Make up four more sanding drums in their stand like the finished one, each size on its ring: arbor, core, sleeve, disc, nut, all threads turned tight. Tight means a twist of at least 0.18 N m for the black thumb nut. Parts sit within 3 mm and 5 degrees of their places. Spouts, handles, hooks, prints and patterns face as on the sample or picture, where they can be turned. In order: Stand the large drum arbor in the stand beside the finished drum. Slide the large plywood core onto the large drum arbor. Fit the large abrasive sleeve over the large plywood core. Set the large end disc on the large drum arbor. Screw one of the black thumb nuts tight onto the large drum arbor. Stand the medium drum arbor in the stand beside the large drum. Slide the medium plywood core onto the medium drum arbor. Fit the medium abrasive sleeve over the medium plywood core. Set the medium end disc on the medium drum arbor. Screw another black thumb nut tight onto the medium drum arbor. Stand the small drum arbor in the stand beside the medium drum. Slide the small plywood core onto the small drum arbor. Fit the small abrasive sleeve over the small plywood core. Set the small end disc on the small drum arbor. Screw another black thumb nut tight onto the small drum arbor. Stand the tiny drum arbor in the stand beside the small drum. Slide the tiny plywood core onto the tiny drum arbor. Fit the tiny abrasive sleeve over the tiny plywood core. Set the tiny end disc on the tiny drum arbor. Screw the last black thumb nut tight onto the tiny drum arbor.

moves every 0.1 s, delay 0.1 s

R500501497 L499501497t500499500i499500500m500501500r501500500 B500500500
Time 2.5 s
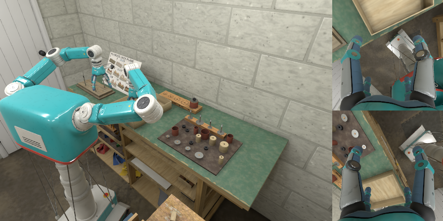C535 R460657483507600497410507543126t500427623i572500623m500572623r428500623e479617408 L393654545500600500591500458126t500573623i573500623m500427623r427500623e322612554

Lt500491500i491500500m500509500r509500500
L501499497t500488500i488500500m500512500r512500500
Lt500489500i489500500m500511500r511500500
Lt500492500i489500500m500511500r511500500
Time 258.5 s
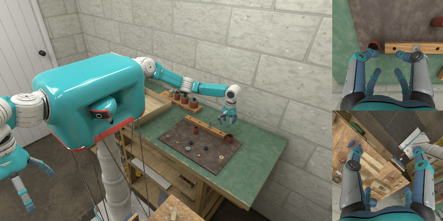C535 R407611325495600493568509573126t500427623i572500623m500572623r428500623e335573326 L589693490499600500400499494051t500532623i532500623m500468624r468500623e525646523

L512522479500500499500
L504518490
L499513496
L498507499
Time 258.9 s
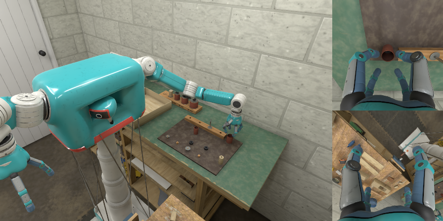C535 R407611325495600493568509573126t500427623i572500623m500572623r428500623e335573326 L595702480499600501400499494051t500532623i532500623m500468624r468500623e529647511

L498503499
L498502499
hold
hold
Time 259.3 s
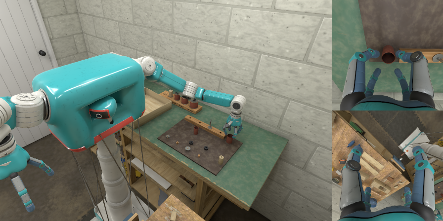C535 R407611325495600493568509573126t500427623i572500623m500572623r428500623e335573326 L595704480499600500400499494051t500532623i532500623m500468624r468500623e529647510

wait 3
L497500500
hold
L497499500
hold
hold
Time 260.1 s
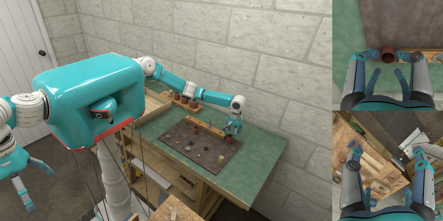C535 R407611325495600493568509573126t500427623i572500623m500572623r428500623e335573326 L595704480499600500400500494051t500532623i532500623m500468624r468500623e529648511

L497507500
L496515500
L496515500
L497511499
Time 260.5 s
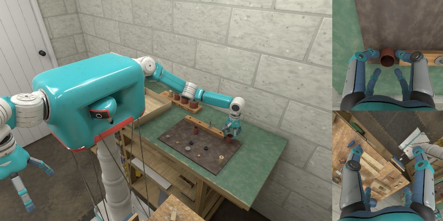C535 R407611325495600493568509573126t500427623i572500623m500572623r428500623e335573326 L595708480499600500400499494051t500532623i532500623m500468624r468500623e528649510

L497508499
L498505499
L498502499
L497501500
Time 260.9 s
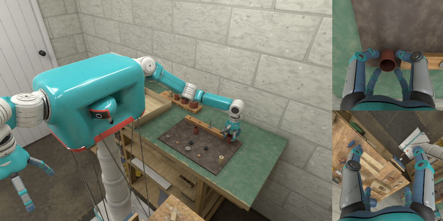C535 R407611325495600493568509573126t500427623i572500623m500572623r428500623e335573326 L595711480499600500400499494051t500532623i532500623m500468624r468500623e528649509

hold
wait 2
Lt500495500i495500500m500506499r505500500
hold
Lt500495500i495500500m500506500
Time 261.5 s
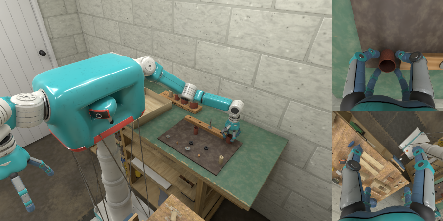C535 R407611325495600493568509573126t500427623i572500623m500572623r428500623e335573326 L595712480499600500400499494046t500530623i530500623m500470623r469500623e528650509

Lt500495500i495500500m500505500r505500500
Lt500495500i495500500m500505500r504500500
Lt500495500i495500500m500505500r504500500
Lt500495500i495500500m500505500r505500500
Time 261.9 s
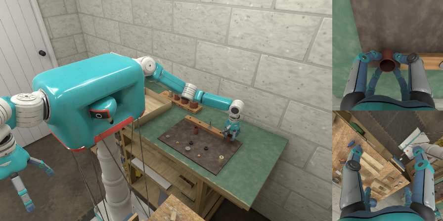C535 R407611325495600493568509573126t500427623i572500623m500572623r428500623e335573326 L595712480499600500400499494034t500523623i524500623m500476623r475500623e528650509

Lt500500499i499500500m500500499
Lt500500499m500500499r505500500
L498500499t500494498i493500497m500507497r505500498
Lt500488496i484500493m500516494r512500494
Lt500487495i482500492m500518493r514500493
L497493500i483500493
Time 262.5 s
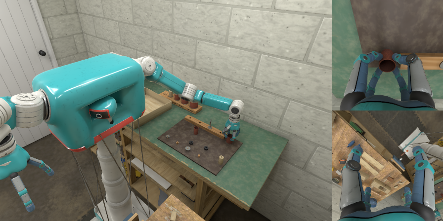C535 R407611325495600493568509573126t500427623i572500623m500572623r428500623e335573326 L595712480499600500400499494031t500522623i523500623m500477623r478500623e528650509

L496481501
L493470508
L487463519r514500494
L481465530
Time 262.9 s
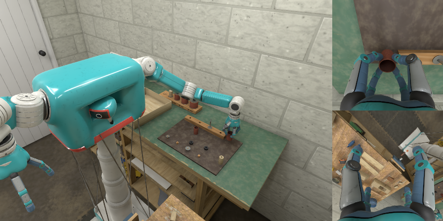C535 R407611325495600493568509573126t500427623i572500623m500572623r428500623e335573326 L594704482500600500400500494030t500521623i522500623m500478623r478500622e528648513

L477473538t500487495i482500492m500518493r516500493
L474481543t500486494i480500491m501520491r518500492
L472487545t500485492i478500489m501522489r520500490
L472492545
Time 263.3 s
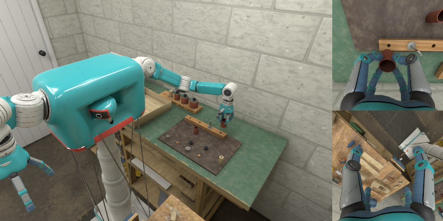C535 R407611325495600493568509573126t500427623i572500623m500572623r428500623e335573326 L585692498500600500400500494030t500521623i522500623m500478623r479500622e520646531

L471495545t500485493m501522489
L470496545
L470495545
L470495545
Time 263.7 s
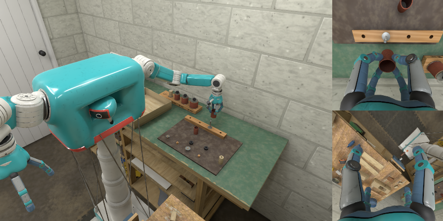C535 R407611325495600493568509573126t500427623i572500623m500572623r428500623e335573325 L573689519500600500400500494029t500521623i522500623m500478623r479500622e507644548

L470496544
L469496544
L468496544
L468496543
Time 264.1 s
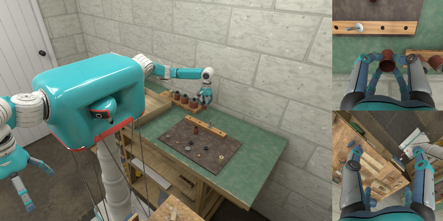C535 R407611325495600493568509573126t500427623i572500623m500572623r428500623e335573325 L560687539500600500400500494029t500521623i522500623m500478623r479500622e490640560

L469496542
L468496543
L467496542
L467496542
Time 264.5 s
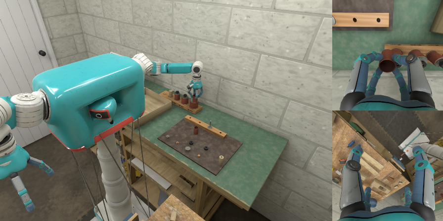C535 R407611325495600493568509573126t500427623i572500623m500572623r428500623e335573325 L547684559500600500400500493029t500521623i522500623m500478623r479500622e473635567

L466496542
L466496541m501522489
L466496541m501522489
L466496542m501522489
